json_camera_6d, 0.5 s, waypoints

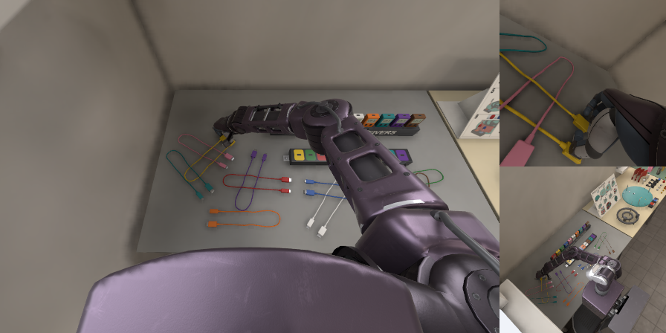R -99 -108 760, -2 44 90, -75 -60 27, 17, tips 13 19 90, 14 60 91, 5 37 63, -8 34 55, -18 33 50. Base. Head 0 63. Camera 1430, 0 -45 -89
{"arm": {"position": [-0.099, -0.108, 0.760], "rotation": [-0.657, 0.671, -0.343, -0.753, -0.598, 0.274], "gripper": 0.017, "thumb": [0.013, 0.019, 0.090], "index": [0.014, 0.060, 0.091], "middle": [0.005, 0.037, 0.063], "ring": [-0.008, 0.034, 0.055], "little": [-0.018, 0.033, 0.050]}, "base": [0.000, 0.000, 0.000], "head": [-0.001, 1.099]}

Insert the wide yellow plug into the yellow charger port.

{"arm": {"position": [-0.099, -0.105, 0.763], "rotation": [-0.658, 0.671, -0.343, -0.753, -0.598, 0.274], "gripper": 0.016, "thumb": [0.014, 0.019, 0.091], "index": [0.014, 0.060, 0.091], "middle": [0.005, 0.037, 0.063], "ring": [-0.009, 0.034, 0.055], "little": [-0.018, 0.033, 0.051]}, "base": [0.000, 0.000, 0.000], "head": [0.002, 1.098]}
